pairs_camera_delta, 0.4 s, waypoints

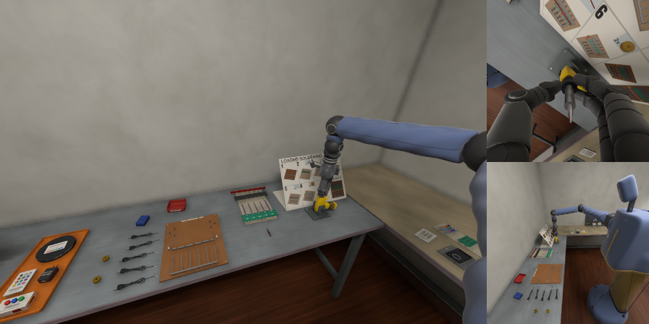R 416 158 940, 0 89 46, 58 -38 72, 18, tips 0 -21 176, 15 18 178, -15 19 178. Base. Head -16 27. Camera 1522, 0 -89 -46

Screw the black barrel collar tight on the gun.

position x=+2 y=+1 z=-2 rotation rx=-0.1 ry=-17.6 rz=-9.3 grip=+10 thumb thumb_x=+0 thumb_y=-5 thumb_z=+0 index index_x=+0 index_y=+6 index_z=+0 middle middle_x=+0 middle_y=+6 middle_z=+0 | base forward=+0 left=+0 turn_left=+0.0
